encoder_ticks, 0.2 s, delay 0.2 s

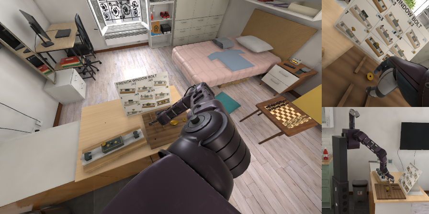R joints 36 58 -96 91 1 -53 122, 383 -337 74, 0 0 -100, 82 -57 0, 25, tips 12 13 104, 13 65 105, 5 37 62, -8 33 55, -18 32 50. Torso joints 919. Base. Head -48 55. Camera 99 -57 810, 38 -42 -82, -74 -67 0
2459,2705,959,3082,2056,1440,3433,25,12,13,104,13,65,105,5,37,62,-8,33,55,-18,32,50,919,0,0,2048,1503,2673

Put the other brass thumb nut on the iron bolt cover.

2461,2699,960,3063,2059,1452,3429,25,13,13,104,13,65,105,5,37,62,-8,33,56,-17,32,49,919,0,0,2048,1503,2673
